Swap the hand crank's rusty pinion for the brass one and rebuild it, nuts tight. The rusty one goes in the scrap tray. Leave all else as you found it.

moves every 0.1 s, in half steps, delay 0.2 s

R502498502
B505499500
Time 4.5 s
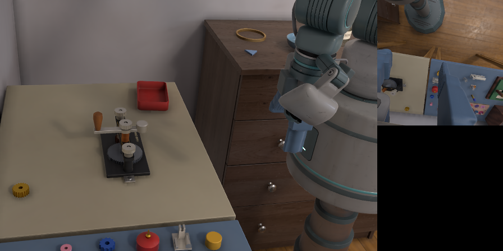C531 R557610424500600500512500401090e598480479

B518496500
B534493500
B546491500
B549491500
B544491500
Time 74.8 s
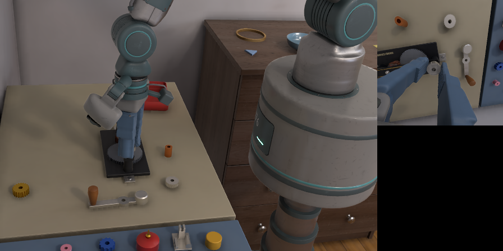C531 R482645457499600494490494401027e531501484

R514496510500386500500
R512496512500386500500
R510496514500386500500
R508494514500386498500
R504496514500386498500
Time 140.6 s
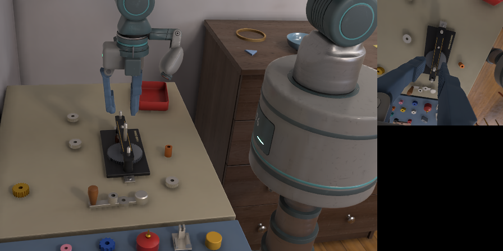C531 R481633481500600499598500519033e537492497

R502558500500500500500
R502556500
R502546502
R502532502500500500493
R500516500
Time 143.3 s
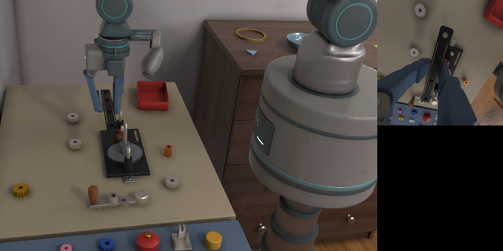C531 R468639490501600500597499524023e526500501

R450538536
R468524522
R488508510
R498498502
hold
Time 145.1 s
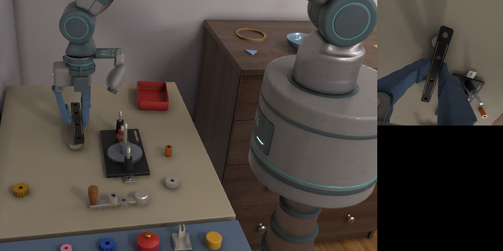C531 R449655499501600500597499526023e511518505

R502502500
hold
hold
hold
hold
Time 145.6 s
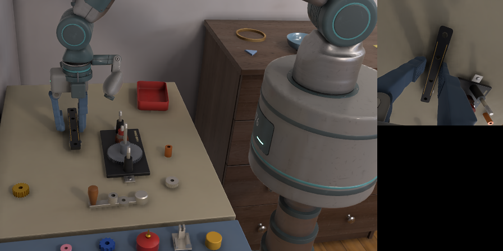C531 R448658499500600500597500526033e509520505

R504490500
R504480500
R504466502
R506454500
R520444494500502496500
R540442486502502492497
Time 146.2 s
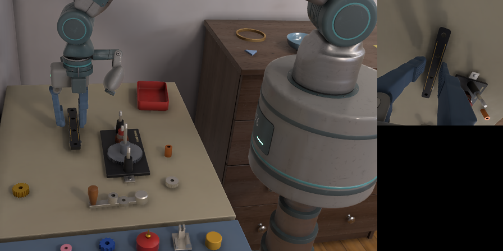C531 R449654499500600500597500526033e511518505

R572452478504502484500
R596464469506500480495
R608474465506500478500
R604482467504502478500
R582504474504502482500
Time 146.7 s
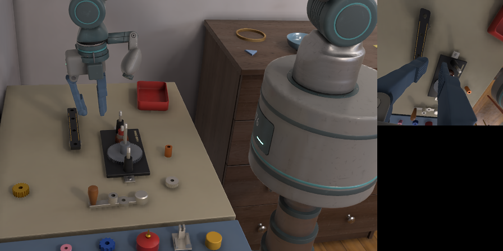C531 R464642494510599503596489524028e519507502

R554526484502500486500
R528542492
R510542498
R504534500
R502524500
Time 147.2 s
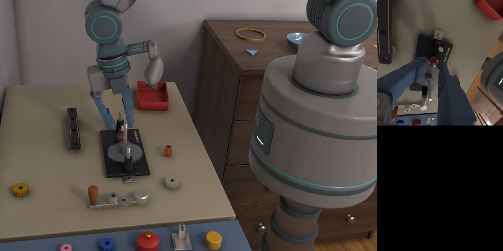C531 R479647489522597505595478523028e521506497

R502514502
R500504502500500500494
hold
R500498500
hold
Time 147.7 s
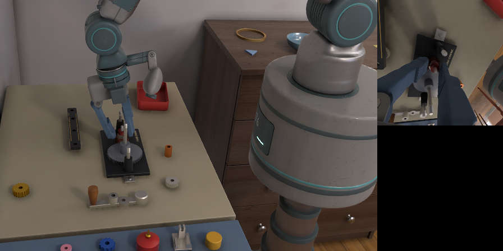C531 R479652489522597505595477523028e517510497

R500498500500500500492
R500498500
hold
hold
hold
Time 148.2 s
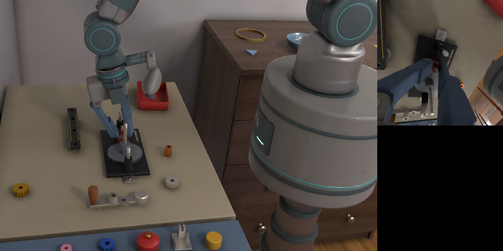C531 R479652489522597505595477523018e517510497

hold
R502488500
R502476500
R502460500
R500450500
R486450500
R466462498
R436490494
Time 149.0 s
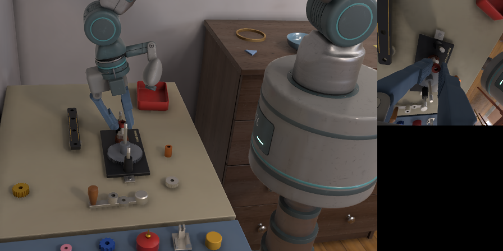C531 R479645489522597505595477523018e521506497

R412516491500498500500
R400532489
R404532489500498502500
R428524494
R454514496
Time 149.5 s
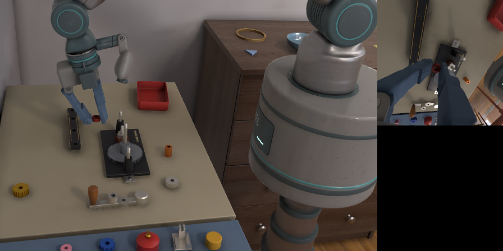C531 R461644487523597505594476524018e514515497

R480504500
hold
hold
R502498500
R502500500
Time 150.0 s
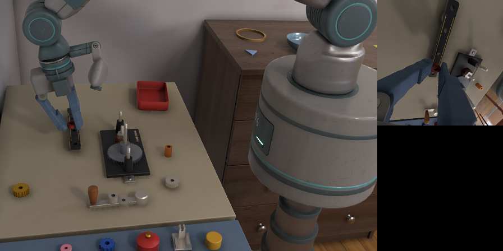C531 R450648486522597506594477525018e508524496

R504508502
R508516502
R510524502
R508524502
R506518502
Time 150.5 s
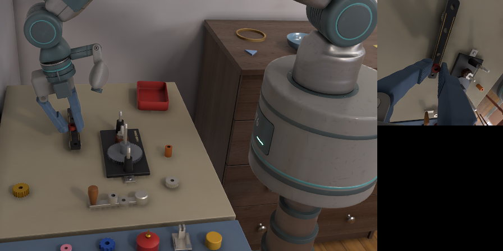C531 R451650486522597506594477525018e507525496

R504510502500500502510
hold
R502502500500500500508
hold
hold
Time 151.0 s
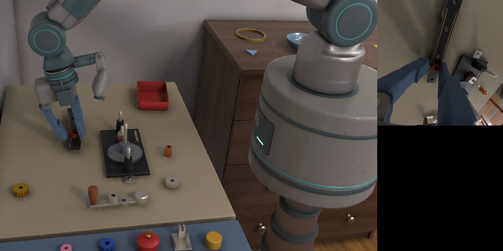C531 R451654486521598506594478525028e507526496

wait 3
R504496502
R506488502
R506474502
R506462500
R516452502
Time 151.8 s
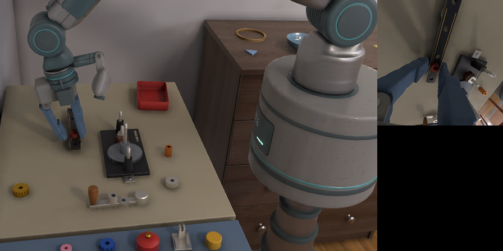C531 R452654486522597506594477525027e507526496

R532450504
R562456506
R588468509500502500503
R600478511
R596488511500502500500
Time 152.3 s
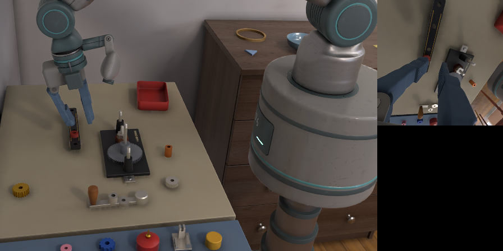C531 R458643487521598506594478525027e513515497

R574508508
R548528506
R522546502
R510552502500500500500
R504544500
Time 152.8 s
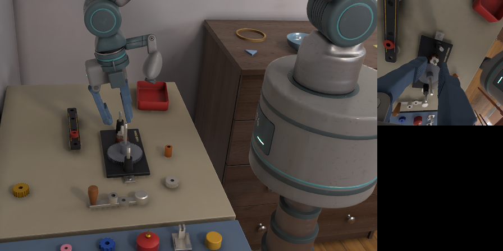C531 R479643489521598505595479524030e522505498

R502530500
R500516500
R502506502500500500496
R502500502
R500498500500500500488
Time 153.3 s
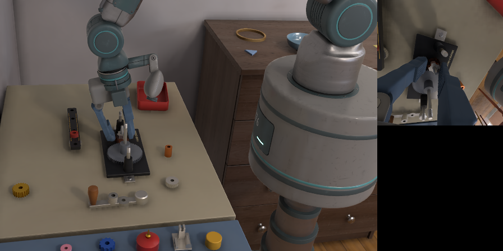C531 R480654489521598505595479523030e517511497

hold
R500498500
hold
R502498500500500500495
hold
hold
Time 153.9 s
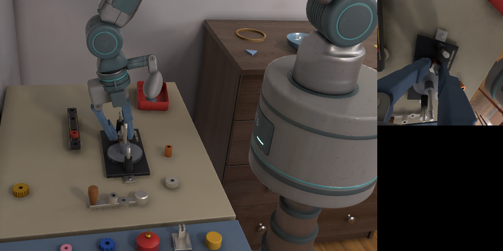C531 R479654489521598505595478523022e517511497

R502492500
R502484500
R502474502
R502464502
R500456500
R498452500
R484454506
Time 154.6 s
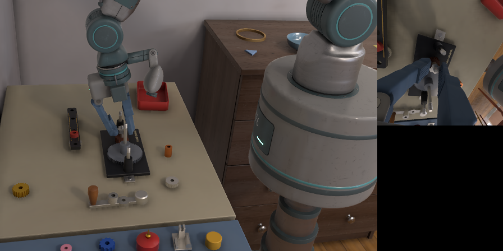C531 R479650489521598505595478523022e519508497

R464462512
R430488522
R404514527500498500500
R390532531
R394532531500498502500
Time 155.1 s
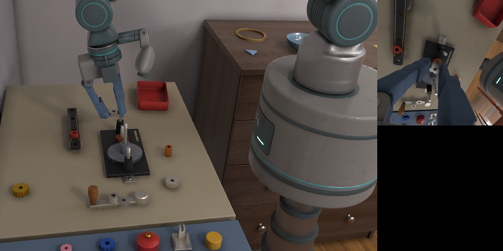C531 R471640491521598505595478524022e520506499

R420524526
R448514516
R476504506
hold
R502498500
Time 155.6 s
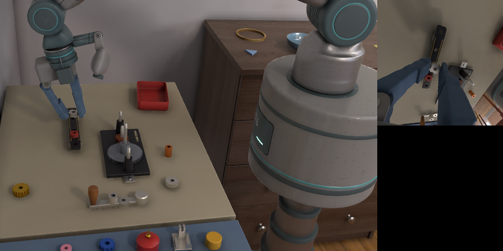C531 R448647498522597505594478525022e507523503

hold
R502500500
R506508500
R508518502
R508524502
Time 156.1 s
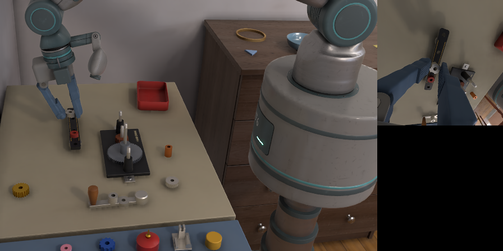C531 R447648498521598506594478525022e507524503

R508524502
R506518502
R504510500500500500510
R502504500
R502500500500500500508
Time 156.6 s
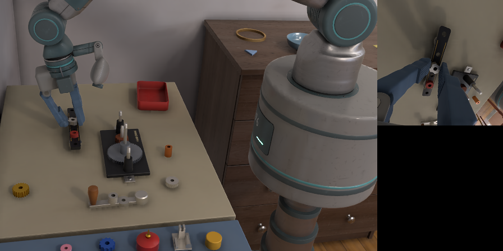C531 R448654498521598506594478525022e505527503

hold
hold
hold
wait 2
R504490500
R506484500
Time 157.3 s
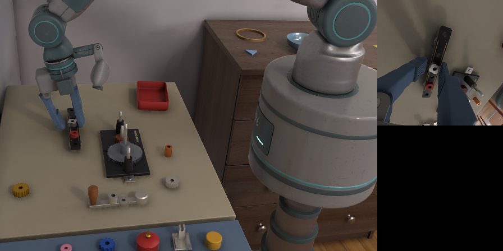C531 R448654498521598506594478525030e505527503

R506472500
R508464500500500502500
R518452496
R538448492498500504503
R570456482498500508500
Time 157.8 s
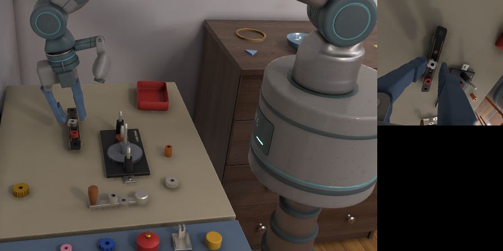C531 R450649498520598505595479525030e507523503

R598470477498500510505
R610482473498502510500
R604490473496502510500
R582510478496502508500
R556528488498502504500
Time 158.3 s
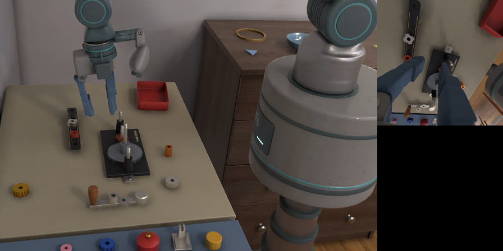C531 R470641493512599504596487525035e521505501

R526542494
R508546498500500500500
R502546500
R502542502
R502534502
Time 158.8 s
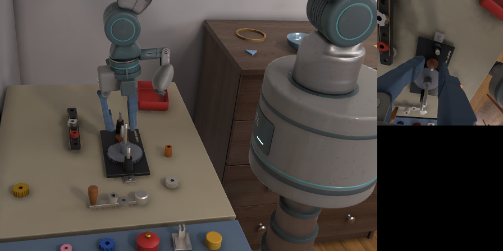C531 R480650490509600502597491524035e523503499

R502524502
R502512500
R502506500500500500497
hold
R500498500500500500476
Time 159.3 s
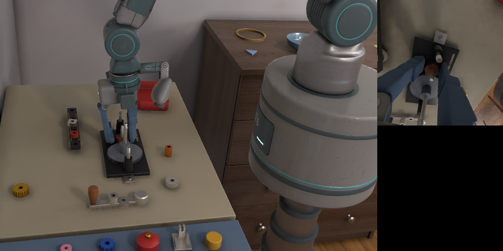C531 R480657490509600502597491524035e518509498

R498498500
R500498500
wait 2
R500492500
R500488500
R500482500
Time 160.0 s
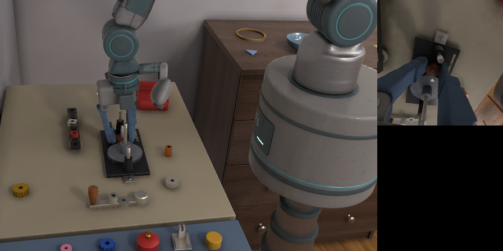C531 R480657490509600502597490524029e518509498

R500480500
R500480500
R500480500
R500484500
hold
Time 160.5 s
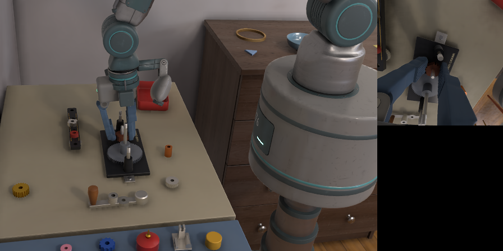C531 R479655490509600503597490524029e519508498

hold
R500488500
R500478500
R500466500
R502458500
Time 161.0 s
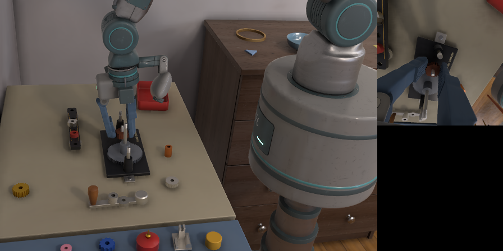C531 R479653490510600503597490524029e520507498

R502454500
R502452504
R506450520
R514456544500504500500
R524476578500506500500
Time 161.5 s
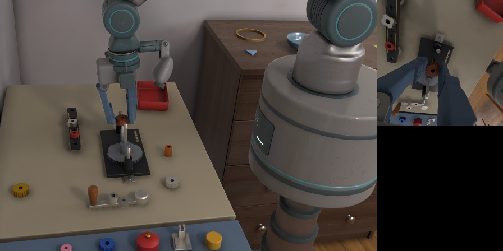C531 R479643491509600502597491524029e526501499

R531496608500506500500
R535506622500508500500
R535506624500508500500
R535506624502508500500
R535506624502508500500
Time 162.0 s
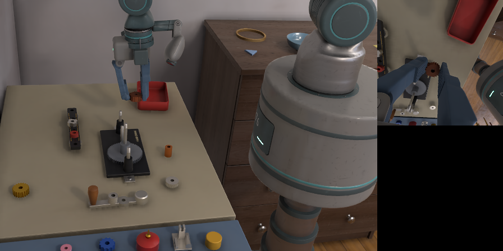C531 R486640515509600501598491518029e531495512

R535508620502508500500
R533514612502508500500
R525526584
R516536550504504500500
R506528520
